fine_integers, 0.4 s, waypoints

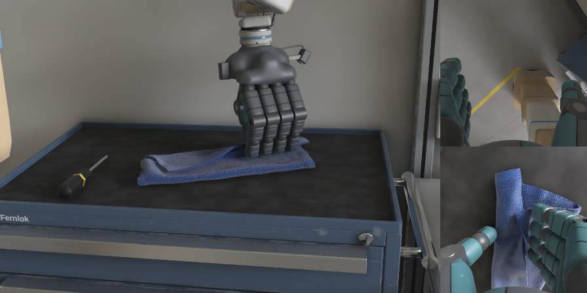R 324 -749 36, -9 0 -100, -98 17 9, 56, tips 0 -43 181, 43 39 184, 14 39 184, -14 39 184, -43 39 184. L 652 241 98, 0 0 -100, 0 -100 0, 156, tips 0 97 180, 43 -93 183, 14 -93 183, -14 -93 183, -43 -93 183. Camera -586 -41 407, 79 -53 -32, -56 -82 -3
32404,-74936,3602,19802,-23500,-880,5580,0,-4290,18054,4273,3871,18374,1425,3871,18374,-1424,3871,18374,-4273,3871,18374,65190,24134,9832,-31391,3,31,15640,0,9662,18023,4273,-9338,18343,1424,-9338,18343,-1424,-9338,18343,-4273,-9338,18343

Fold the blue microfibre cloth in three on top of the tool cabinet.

32884,-74999,3564,19785,-23497,-836,4100,0,-3564,18059,4273,2997,18374,1424,2997,18374,-1424,2997,18374,-4273,2997,18374,65164,24147,9814,-31386,-2,37,15640,0,9662,18023,4273,-9339,18343,1424,-9339,18343,-1424,-9339,18343,-4273,-9339,18343
